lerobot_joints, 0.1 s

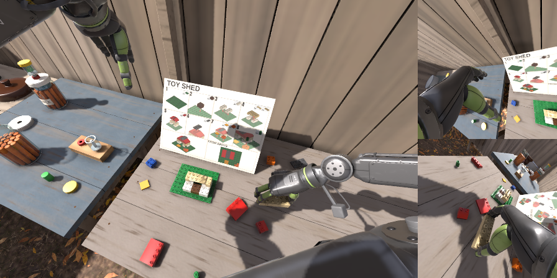R joints 30 91 -73 123 103 -26 -59, 263 -293 64, 0 0 -100, 35 94 0, 89, tips 14 -4 124, 24 100 125, 7 101 125, -9 41 58, -21 40 53. L joints 104 24 -74 94 -111 97 -114, 528 55 431, 0 0 -100, -100 0 0, 96, tips 15 12 123, 21 -106 124, 4 -106 125, -13 -107 122, -28 -104 102. Torso joints 429. Base. Camera 96 -22 654, 62 -17 -77, -26 -96 0
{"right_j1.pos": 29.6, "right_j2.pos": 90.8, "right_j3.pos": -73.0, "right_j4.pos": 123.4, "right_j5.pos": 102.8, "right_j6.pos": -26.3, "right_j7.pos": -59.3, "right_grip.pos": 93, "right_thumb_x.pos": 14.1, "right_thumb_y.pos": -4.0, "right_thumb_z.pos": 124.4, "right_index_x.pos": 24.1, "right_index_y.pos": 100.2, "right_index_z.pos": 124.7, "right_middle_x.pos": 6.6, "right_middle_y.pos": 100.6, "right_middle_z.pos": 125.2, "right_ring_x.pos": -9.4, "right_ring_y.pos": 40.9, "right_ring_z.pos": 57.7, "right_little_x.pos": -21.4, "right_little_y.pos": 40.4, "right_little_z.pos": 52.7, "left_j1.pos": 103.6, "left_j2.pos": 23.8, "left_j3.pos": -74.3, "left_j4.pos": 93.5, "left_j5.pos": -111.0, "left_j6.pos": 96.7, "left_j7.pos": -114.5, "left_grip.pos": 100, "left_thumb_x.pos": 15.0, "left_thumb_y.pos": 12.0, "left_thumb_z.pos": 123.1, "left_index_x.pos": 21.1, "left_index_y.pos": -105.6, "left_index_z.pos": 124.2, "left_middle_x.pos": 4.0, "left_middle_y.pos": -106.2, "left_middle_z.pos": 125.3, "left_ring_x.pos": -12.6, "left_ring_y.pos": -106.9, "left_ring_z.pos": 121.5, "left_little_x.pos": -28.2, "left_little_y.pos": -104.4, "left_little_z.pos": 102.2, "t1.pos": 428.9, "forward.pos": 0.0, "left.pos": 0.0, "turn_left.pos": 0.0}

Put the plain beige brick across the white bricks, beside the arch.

{"right_j1.pos": 31.8, "right_j2.pos": 83.8, "right_j3.pos": -70.4, "right_j4.pos": 126.4, "right_j5.pos": 83.8, "right_j6.pos": -30.0, "right_j7.pos": -35.4, "right_grip.pos": 77, "right_thumb_x.pos": 16.9, "right_thumb_y.pos": 46.6, "right_thumb_z.pos": 119.2, "right_index_x.pos": 22.1, "right_index_y.pos": 72.0, "right_index_z.pos": 126.3, "right_middle_x.pos": 6.0, "right_middle_y.pos": 75.4, "right_middle_z.pos": 123.2, "right_ring_x.pos": -9.9, "right_ring_y.pos": 41.8, "right_ring_z.pos": 56.5, "right_little_x.pos": -21.3, "right_little_y.pos": 41.2, "right_little_z.pos": 51.7, "left_j1.pos": 103.6, "left_j2.pos": 23.8, "left_j3.pos": -74.3, "left_j4.pos": 93.5, "left_j5.pos": -111.0, "left_j6.pos": 96.7, "left_j7.pos": -114.5, "left_grip.pos": 100, "left_thumb_x.pos": 15.0, "left_thumb_y.pos": 12.0, "left_thumb_z.pos": 123.1, "left_index_x.pos": 21.1, "left_index_y.pos": -105.6, "left_index_z.pos": 124.2, "left_middle_x.pos": 4.0, "left_middle_y.pos": -106.2, "left_middle_z.pos": 125.3, "left_ring_x.pos": -12.6, "left_ring_y.pos": -106.9, "left_ring_z.pos": 121.5, "left_little_x.pos": -28.2, "left_little_y.pos": -104.4, "left_little_z.pos": 102.2, "t1.pos": 428.9, "forward.pos": -0.1, "left.pos": 0.1, "turn_left.pos": 0.0}
